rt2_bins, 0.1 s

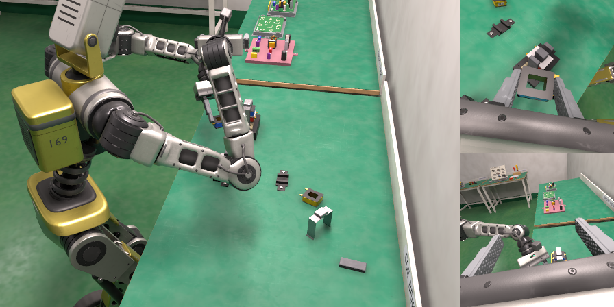R 426 -54 427, 60 77 -21, 79 -61 5, 110. L 447 5 138, -16 -74 -66, -98 21 1, 50. Base. Camera -275 -1150 972, 45 68 -58, 84 -55 0

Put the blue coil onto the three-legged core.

0 128 128 128 128 128 128 0 125 118 125 127 127 113 159 128 128 128
